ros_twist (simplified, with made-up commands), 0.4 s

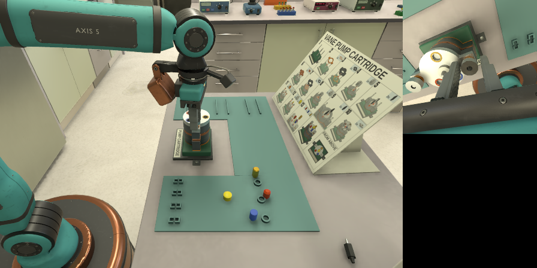R 586 111 125, 0 0 -100, -15 -99 0, 33. Camera 609 -406 496, -1 78 -63, 100 0 -1

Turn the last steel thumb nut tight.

twist: {linear: {x: 0.000, y: 0.002, z: 0.002}, angular: {x: 0.00, y: 0.00, z: 0.01}}
gripper: {position: 0.014}
